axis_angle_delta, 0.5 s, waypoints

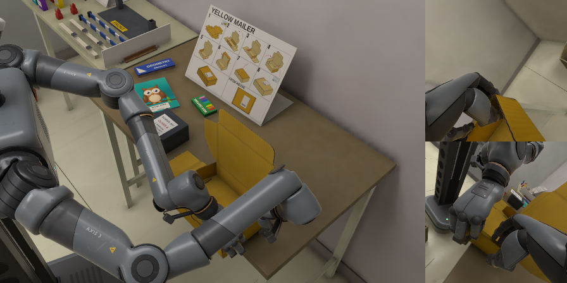R 567 -339 909, 2 1 -100, -31 95 1, 31, tips 17 23 123, 26 71 125, 6 70 125, -15 71 121. L 494 -344 866, 37 8 -93, -22 97 -1, 16, tips 17 -30 124, 25 -63 125, 6 -63 125, -13 -40 66. Base. Camera 231 -826 1833, 28 64 -72, 92 -40 0

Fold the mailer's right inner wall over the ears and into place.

right position: 0.0 0.0 0.0; rotation: -0.85 0.53 0.04 1.2; gripper: 4.0; thumb: 0.0 0.0 0.0; index: 0.0 -0.3 -0.1; middle: 0.0 2.0 0.5; ring: 0.0 0.0 0.0
left position: 0.2 -0.1 -0.1; rotation: 0.19 0.98 0.00 0.1; gripper: 1.4; thumb: 0.0 -0.2 0.0; index: 0.0 0.0 0.1; middle: 0.0 0.1 0.1; ring: 0.0 0.0 0.0
base: 0.0 0.0 0.0
